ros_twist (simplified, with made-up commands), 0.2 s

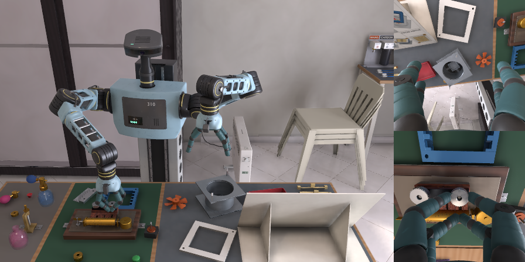R 518 -15 880, 0 0 -100, -19 98 0, 21, tips 19 -18 130, 19 19 131, -19 6 126, -19 -6 126. L 453 332 1122, 0 0 -100, 0 -100 0, 112, tips 19 66 131, 19 -66 131, -19 -66 131, -19 66 131. Base. Camera 1536 478 1733, -88 -15 -45, -17 99 0

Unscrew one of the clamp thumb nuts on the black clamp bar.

right_twist: {linear: {x: -0.021, y: 0.031, z: 0.000}, angular: {x: 0.03, y: -0.03, z: 2.12}}
right_gripper: {position: 0.006}
right_thumb: {thumb_x: 0.000, thumb_y: 0.000, thumb_z: 0.000}
right_index: {index_x: 0.000, index_y: 0.000, index_z: 0.000}
right_middle: {middle_x: 0.000, middle_y: 0.000, middle_z: 0.000}
right_ring: {ring_x: 0.000, ring_y: 0.000, ring_z: 0.000}
left_twist: {linear: {x: 0.000, y: 0.000, z: 0.000}, angular: {x: 0.00, y: 0.00, z: 0.00}}
left_gripper: {position: 0.112}
left_thumb: {thumb_x: 0.000, thumb_y: 0.000, thumb_z: 0.000}
left_index: {index_x: 0.000, index_y: 0.000, index_z: 0.000}
left_middle: {middle_x: 0.000, middle_y: 0.000, middle_z: 0.000}
left_ring: {ring_x: 0.000, ring_y: 0.000, ring_z: 0.000}
cmd_vel: {linear: {x: 0.000, y: 0.000}, angular: {z: 0.00}}
